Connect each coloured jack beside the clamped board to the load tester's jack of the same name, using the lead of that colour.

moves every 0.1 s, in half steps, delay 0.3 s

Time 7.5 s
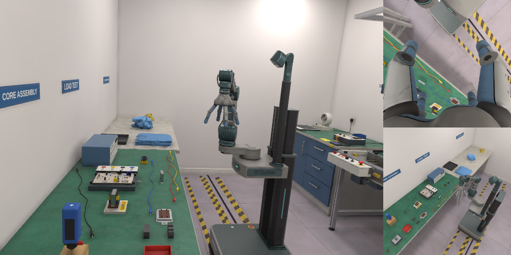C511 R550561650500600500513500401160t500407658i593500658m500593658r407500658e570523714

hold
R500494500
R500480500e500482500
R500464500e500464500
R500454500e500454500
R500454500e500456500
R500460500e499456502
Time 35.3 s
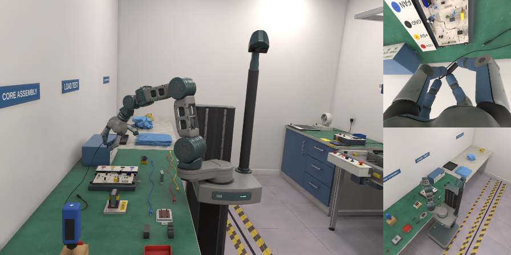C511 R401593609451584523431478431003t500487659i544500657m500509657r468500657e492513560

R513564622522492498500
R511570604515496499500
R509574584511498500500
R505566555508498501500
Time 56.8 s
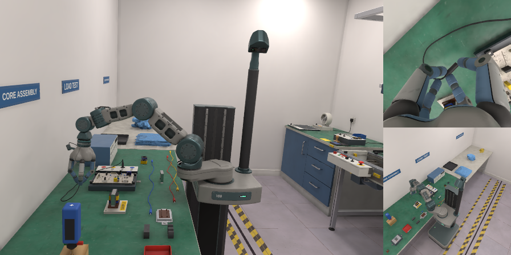C511 R383619561492600495593509535003t500487658i544500658m500509656r467500657e458533557

R532390529537432526500
R539396533541428528500
R544404542541428528500
R554408550539430527500
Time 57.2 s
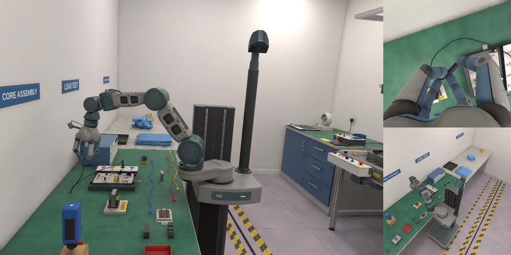C511 R387595566477597507572512568002t500488658i544500658m500510657r467500657e475521550

R563412555534438523500
R570418560527450519500
R573428563520464514500
R573438563514474509500
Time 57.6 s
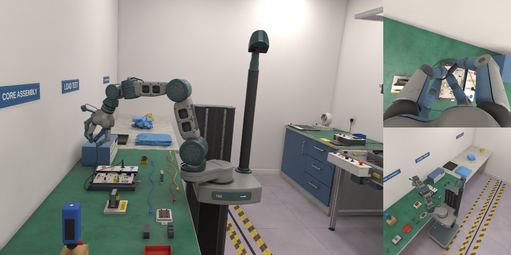C511 R396575575451586515528499596002t500488658i544500658m500510657r467500657e500512548

R565452554509484505500
R550468544504492501500
R530482528
R514492514
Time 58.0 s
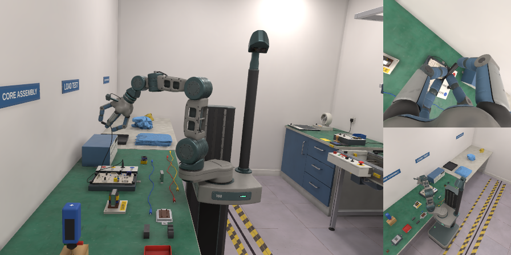C511 R411560588439578513504487599002t500488658i544500658m500510657r467500657e513512545

R503498503
hold
hold
hold
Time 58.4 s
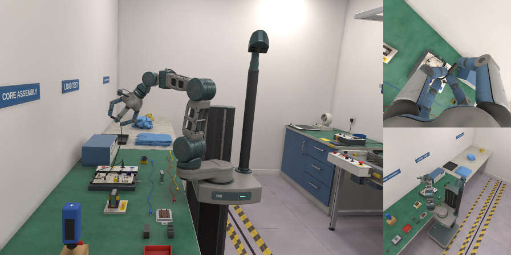C511 R416556593439578513502486599002t500488658i544500658m500510657r467500657e514512544

hold
hold
hold
hold
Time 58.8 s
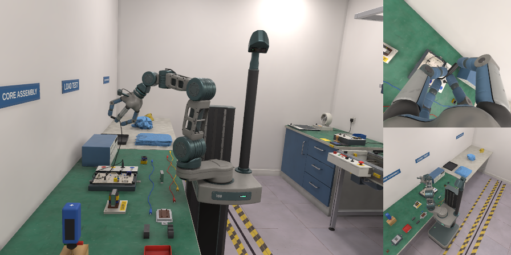C511 R416557593439578512502486599002t500488658i544500658m500510657r467500657e514512545

B498500500
B491500500
B483500500
B474500500
B466500501
B458500501
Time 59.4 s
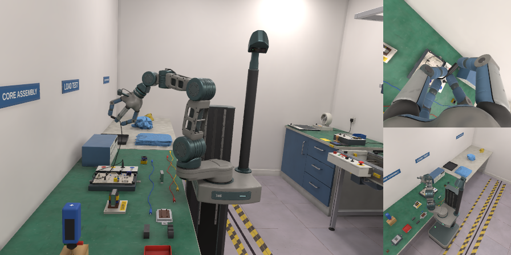C511 R416557596439578513502486599002t500488658i544500658m500510657r467500657e513512548

B452500501
B446500501
B441500501
B436500501
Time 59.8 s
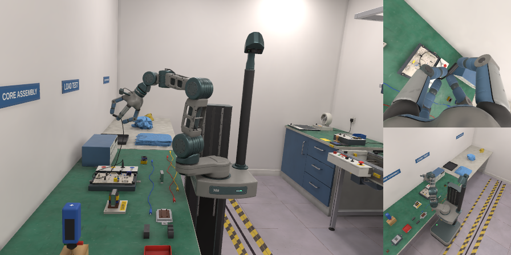C511 R414557613439578512502486599002t500488658i544500658m500510657r467500657e511512566

B433500501
B431500501
B430500501
B430500501
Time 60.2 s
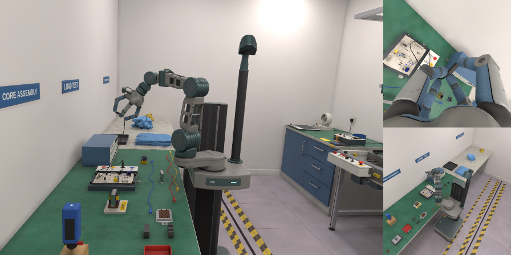C511 R411557640439578512502486599002t500488658i544500658m500510657r467500657e508512593

B432500501
B435500501
B438500502
B442500502
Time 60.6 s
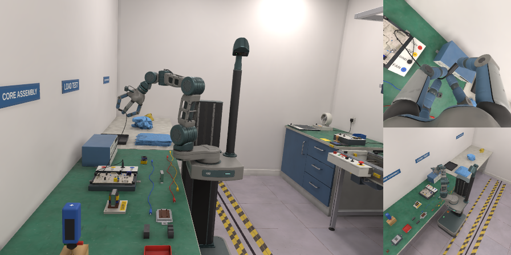C511 R407557670439578512502486599002t500488658i544500658m500510657r467500657e505512623

B447500501
B454500501
B461500500
B468500500
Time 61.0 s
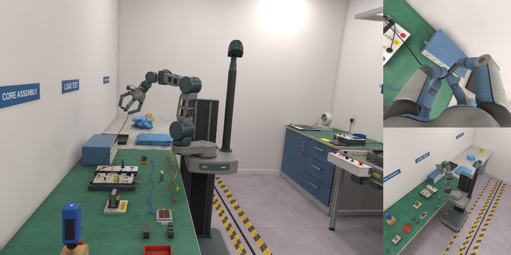C511 R404557695439578512501486599002t500488658i544500658m500510657r467500657e502512648

B476500500
B485500500
hold
hold
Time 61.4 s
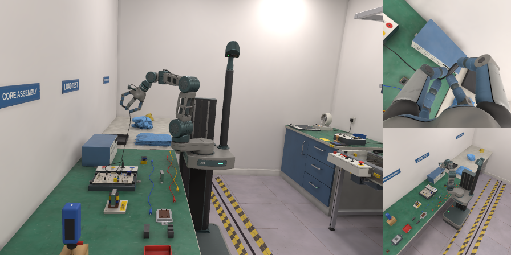C511 R402557710439578511501486599002t500488658i544500658m500510657r467500657e500512663

hold
hold
hold
hold
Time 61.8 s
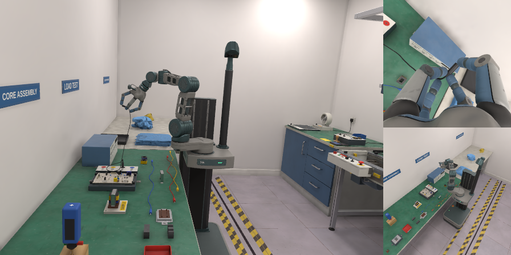C511 R402557711439578512501486599002t500488658i544500658m500510657r467500657e500512664

hold
R495478519499502504500
R488454538495506507500
R484436556486516516500
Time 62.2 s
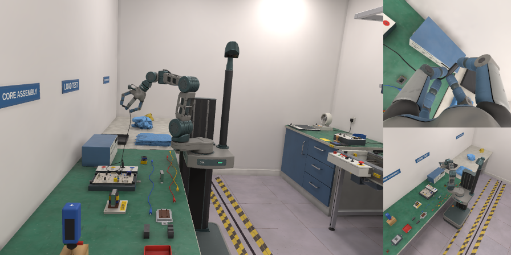C511 R402557711439578512501486599002t500488658i544500658m500510657r467500657e500512664

R482430560477526528500
R486430561469536538500
R486434557464542544500
R484436554461546548500
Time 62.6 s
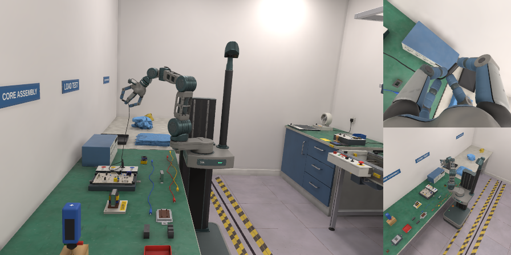C511 R399545721432572512513496599002t500488658i544500658m500510657r467500657e495512670

R484434554463546548500
R485430558468538540500
R484428560476528530500
R485440552487518519500
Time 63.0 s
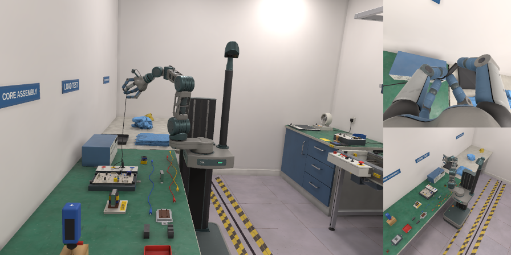C511 R395530732417551520539530587002t500488658i544500658m500510657r467500657e493512671

R489456536494508511500
R493474519
hold
hold
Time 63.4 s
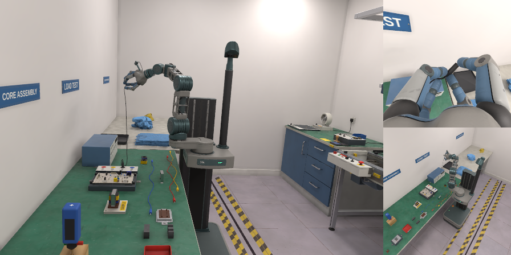C511 R392518743413542527545546576002t500488658i544500658m500510657r467500658e490511677

hold
hold
hold
hold
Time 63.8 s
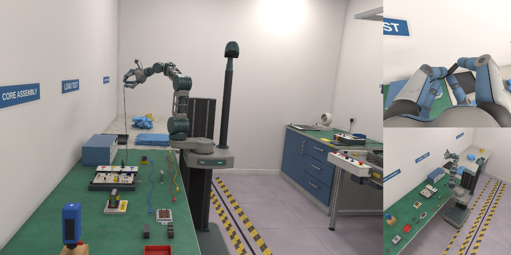C511 R392516744413541527545546576002t500488658i544500658m500510657r467500658e490511679

hold
hold
hold
hold
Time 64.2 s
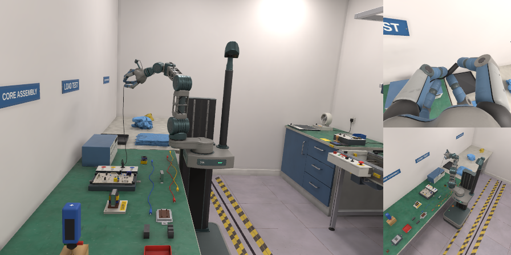C511 R392516744413541527545546576002t500488658i544500658m500510657r467500658e490511678

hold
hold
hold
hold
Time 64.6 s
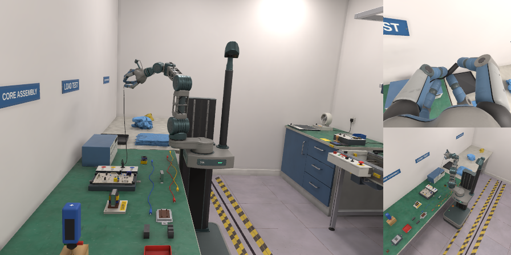C511 R392516744413541527545546576002t500488658i544500658m500510657r467500658e490511678

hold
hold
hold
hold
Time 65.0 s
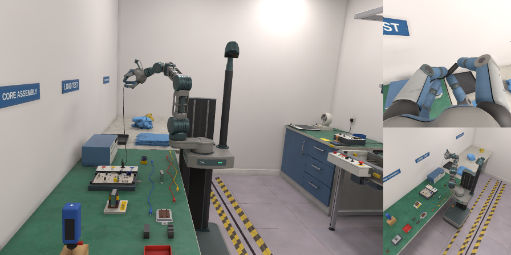C511 R392516744413541527545546576002t500488658i544500658m500510657r467500658e490511678

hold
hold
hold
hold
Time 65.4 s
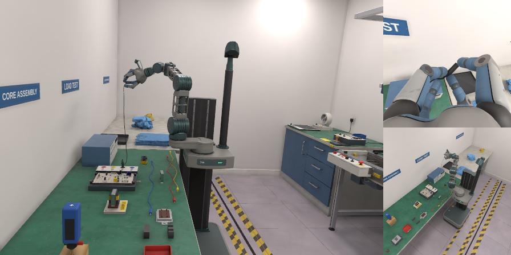C511 R392516744413541527545546576002t500488658i544500658m500510657r467500658e490511678

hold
R504526501
R507558505501500498500
R511592506500496496500
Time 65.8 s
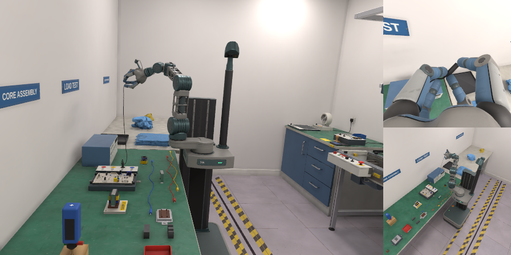C511 R392516744413541527545546576002t500488658i544500658m500510657r467500658e490511678

R514614509499492491500
R516630510497486486500
R516634508494482481500
R515636506493474478500
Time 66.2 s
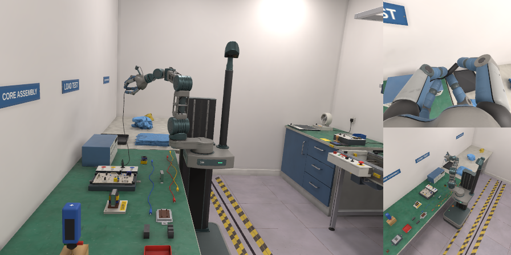C511 R394534745413544524544545578002t500488658i544500658m500510657r467500658e490511676

R514636503489464477500
R514638503487458478500
R512638502483454483500
R511638500479454492500
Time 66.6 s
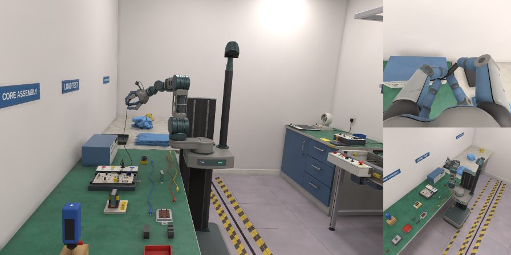C511 R397562746418556506536543583002t500488658i544500658m500510657r467500658e486511688

R510638497478456501500
R508640495478464507500
R505640491479472509500
R500640487484480509500
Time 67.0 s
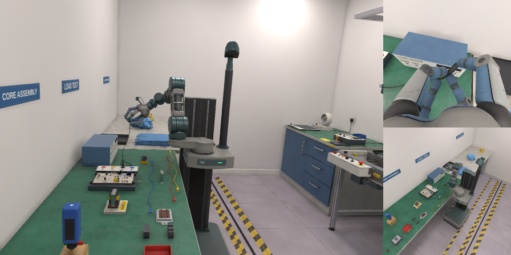C511 R399591745425560473511552584002t500488658i544500658m500510657r467500658e479518718

R493638485488486509500
R483628483493492506500
R478610485494496504500
R473580488
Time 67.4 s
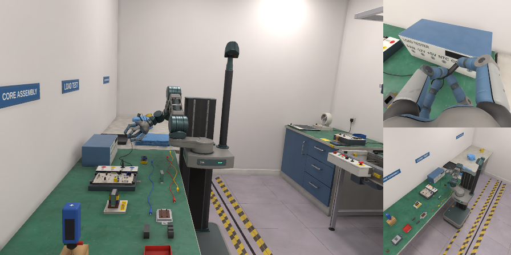C511 R399620742427550454493562578002t500488658i544500658m500510657r467500658e472537744

R473552492
R482524496
hold
R500500500
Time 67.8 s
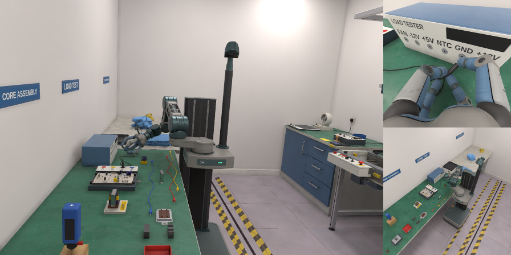C511 R394638739427547451490564576002t500489658i544500658m500510657r467500658e466552752

hold
hold
R498500499
R486510493499502504500
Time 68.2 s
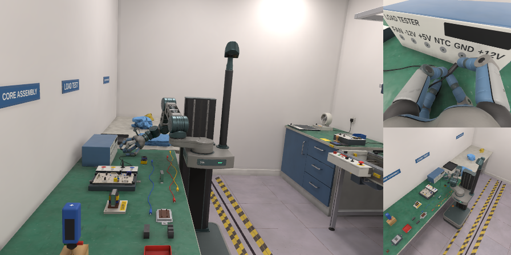C511 R393639739427548451491564576002t500489658i544500658m500510657r467500658e466553752

R474520484500502506500
R471516485500502504500
R477508492t500499500
R481508495r497500501
Rt500500499
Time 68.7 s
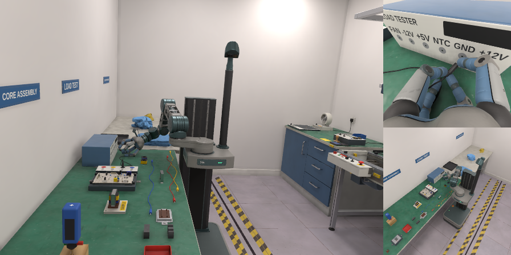C511 R390641737425546451490564576002t500489658i544500658m500510657r469500656e463555752

Rt500503498
Rt500506497m500496498r495500502
Rt500509496
R497504501
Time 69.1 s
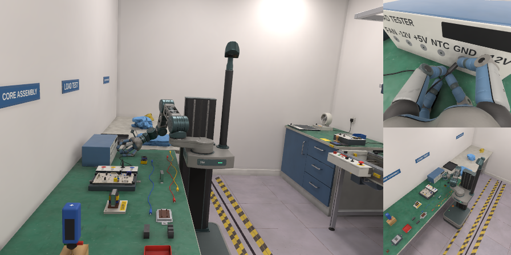C511 R388641737426546451490564576003t500485658i544500658m500507656r471500656e462556751

R502502501
hold
R499504502t500501500r497500501
R495504502r496500501
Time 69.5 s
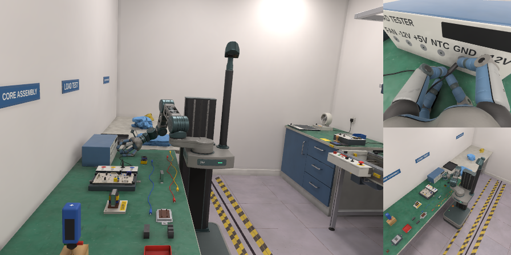C511 R388641737426546452490564576002t500488657i544500658m500509657r470500656e462556751

R492502504r495500502
R493498508t500503499r494500502
R497494514t500505498
R502490518500502504500t500507497
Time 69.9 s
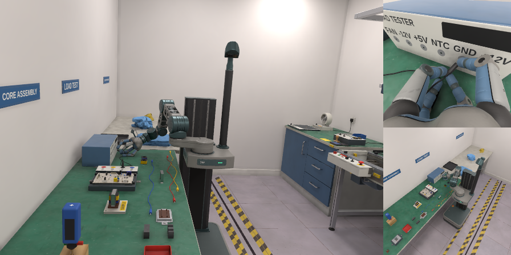C511 R388641737425546452490564576003t500487658i544500658m500509656r470500656e462556751

R503488520500506506500
R501488520499508508500t500502499r502500500
R500488517499508508500t500502498
R500492513500506506500
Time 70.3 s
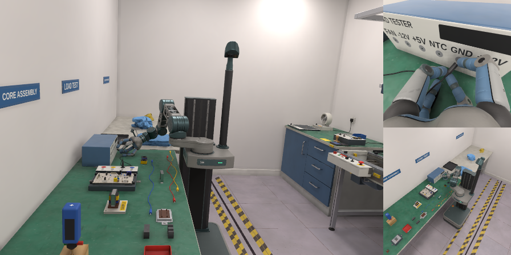C511 R388640739424545452490564576002t500488658i544500658m500509657r465500658e463556752

R497496508t500504497
hold
Rt500506498
R500500500
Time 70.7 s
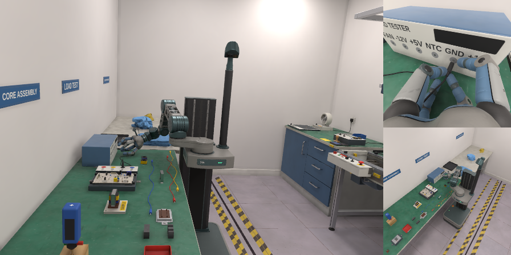C511 R388638742420541455490564576003t500487657i544500658m500509657r467500658e465556753

Rt500499501i495500500m500502501r505500500
R499500497t500498500
R500498496i495500500r505500500
R498498493i495500500r505500500
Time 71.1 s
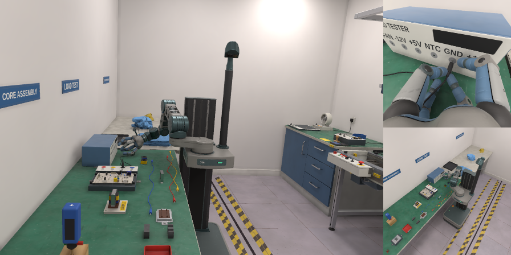C511 R388637742420541455490564576002t500488657i543500658m500510657r468500658e465556754

R500500494i495500500r505500500
Ri495500500r505500500
Ri495500500r505500500
Ri495500500r505500500
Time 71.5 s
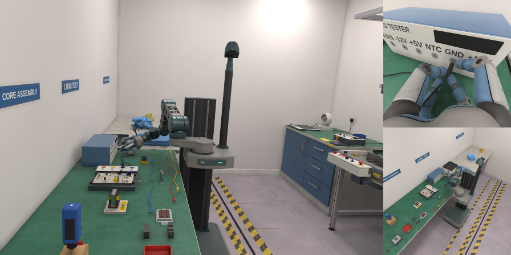C511 R388637741420541456491564576006t500486657i537500657m500511658r474500658e465556753

Ri495500500r505500500
Ri495500500r505500500
R498500499i495500500r505500500
Ri495500500r505500500
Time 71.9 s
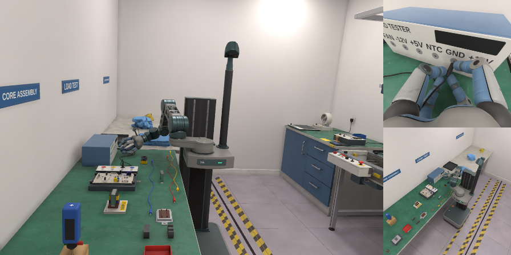C511 R388637741420541456491564576006t500486657i531500657m500511658r480500658e465556753

Ri495500500r505500500
Ri495500500r506500500
Ri495500500r506500500
Ri500500499r507500499
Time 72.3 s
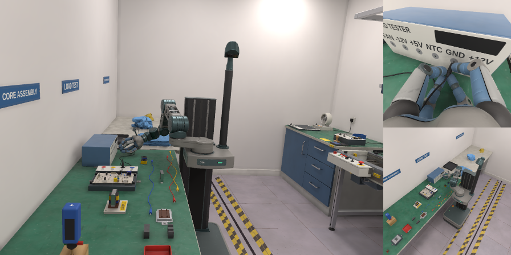C511 R388637741420541456491564576006t500486657i525500657m500511658r485500658e465556753

Rr508500499
Ri501500499r508500498
Rr509500498
Rt500503498i495500498m500493497r508500495
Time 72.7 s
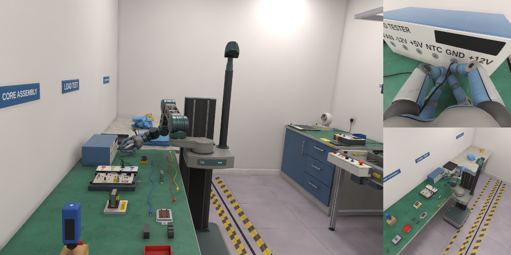C511 R388637741420541456491564576007t500486657i523500658m500512658r489500659e465556753

Rt500506497i491500497m500490495r511500493
Rt500505498
hold
Rt500505498i492500497m500490495r510500494
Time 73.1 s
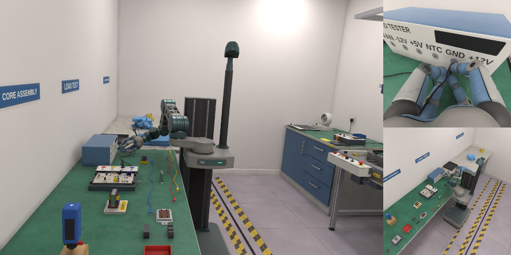C511 R388637741420541456491564576006t500487657i523500657m500512658r491500659e465556753

Rt500506497i490500496m500488494r512500493
hold
Rm500489494
hold
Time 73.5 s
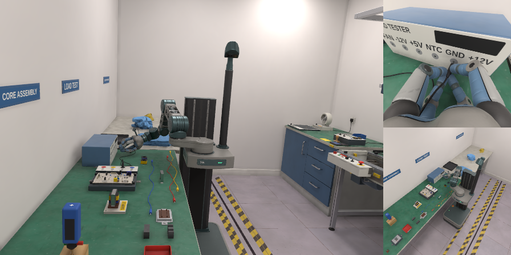C511 R388637741420541456491564576004t500487657i522500657m500511658r493500658e465556753

hold
R499500497499502502500t500510495i484500493m500483490r518500489
R499502497500504504500t500511494i483500492m500481489r519500488
R499502497i482500491m500480488r520500487
R497500497t500511493i481500490m500480487r521500486
R495500496500500500500t500512493i480500489m500478486r522500485
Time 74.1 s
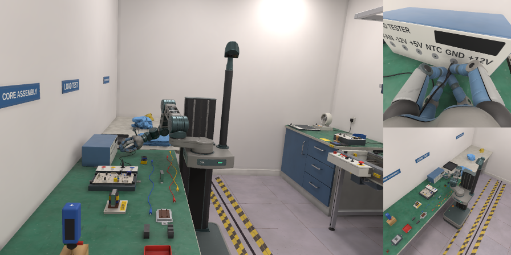C511 R388637741419540456491564576003t500488657i521500657m500510657r494500658e465556753

R491500497t500513493i479500489r523500485
R487502495t500514492i478500488m500476484r524500483
R485502494i477500488m500476484r525500483
R484502492t500515492i476500487m500474483r526500482
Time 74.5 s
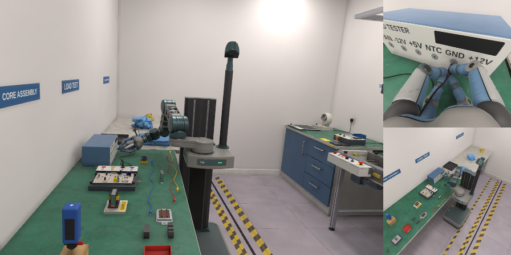C511 R387637741418539458491564576003t500488656i521500656m500510657r494500658e465557753

R482500491t500515491i475500486m500473482r527500481
R478502490t500516490i474500485m500472480r528500479
R476502489
R479502488t500517490i472500484m500471479r529500478
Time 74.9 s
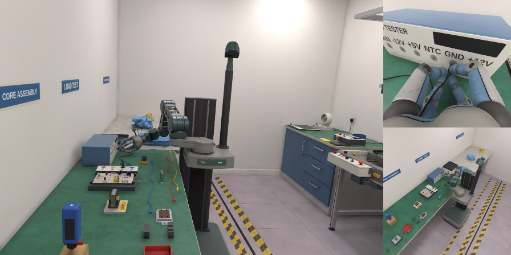C511 R386637740418539458491564576002t500489656i521500656m500510657r494500657e464557752

R477504487t500518489i471500483m500469478r531500477
R477504487t500519488i471500482m500469477r531500475
Rt500519488i470500481m500468476r532500475
R477504487t500520488i469500481m500467476r533500474
